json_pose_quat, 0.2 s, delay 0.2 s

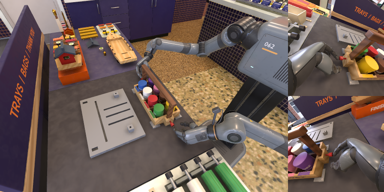R 449 -508 36, 25 76 -60, 89 -43 -17, 11, tips 17 27 124, 25 65 124, 6 44 75, -13 40 66. L 528 -106 34, -11 -81 -58, -98 0 18, 13, tips 16 -26 124, 25 -66 125, 6 -44 75, -13 -40 67. Base. Camera 871 84 620, -40 -56 -73, -82 57 1
{"right": {"position": [0.449, -0.508, 0.036], "rotation": [0.298, -0.778, -0.444, -0.330], "gripper": 0.011, "thumb": [0.017, 0.027, 0.124], "index": [0.025, 0.065, 0.124], "middle": [0.006, 0.044, 0.075], "ring": [-0.013, 0.040, 0.066]}, "left": {"position": [0.528, -0.106, 0.034], "rotation": [0.378, 0.655, -0.600, 0.261], "gripper": 0.013, "thumb": [0.016, -0.026, 0.124], "index": [0.025, -0.066, 0.125], "middle": [0.006, -0.044, 0.075], "ring": [-0.013, -0.040, 0.067]}, "base": [0.000, 0.000, 0.000]}

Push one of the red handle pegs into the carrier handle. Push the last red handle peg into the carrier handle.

{"right": {"position": [0.452, -0.501, 0.036], "rotation": [0.302, -0.774, -0.448, -0.330], "thumb": [0.017, 0.026, 0.124], "index": [0.025, 0.066, 0.125], "middle": [0.006, 0.044, 0.074], "ring": [-0.013, 0.041, 0.066]}, "left": {"position": [0.526, -0.111, 0.036], "rotation": [0.381, 0.653, -0.601, 0.261], "gripper": 0.012, "index": [0.025, -0.067, 0.125], "middle": [0.006, -0.044, 0.074], "ring": [-0.013, -0.040, 0.066]}}
